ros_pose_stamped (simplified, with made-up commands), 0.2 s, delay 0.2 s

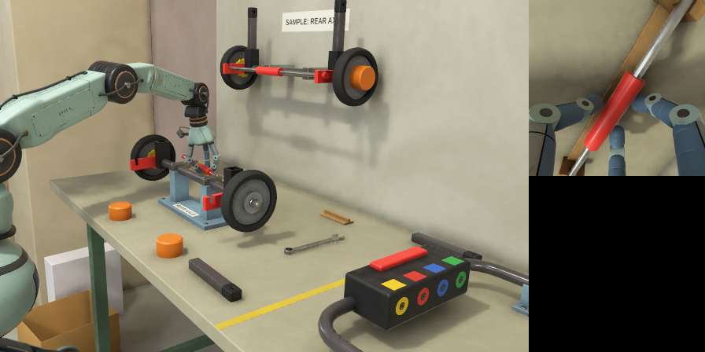R 645 277 27, 17 0 -99, 98 -13 17, 36, tips 0 -26 146, 23 13 147, -22 13 146. Base. Camera -140 -1135 422, 57 78 -25, 81 -58 2
pose: {position: {x: 0.6449, y: 0.2771, z: 0.0269}, orientation: {x: 0.750, y: 0.656, z: 0.063, w: 0.056}}
gripper: {position: 0.0363}
thumb: {thumb_x: 0.0000, thumb_y: -0.0263, thumb_z: 0.1461}
index: {index_x: 0.0225, index_y: 0.0131, index_z: 0.1467}
middle: {middle_x: -0.0224, middle_y: 0.0133, middle_z: 0.1464}
base: {forward: 0.0000, left: 0.0000, turn_left: 0.000}

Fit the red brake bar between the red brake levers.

gripper: {position: 0.0250}
thumb: {thumb_x: 0.0000, thumb_y: -0.0252, thumb_z: 0.1462}
index: {index_x: 0.0155, index_y: 0.0090, index_z: 0.1468}
middle: {middle_x: -0.0163, middle_y: 0.0092, middle_z: 0.1465}
base: {forward: -0.0001, left: 0.0001, turn_left: 0.000}
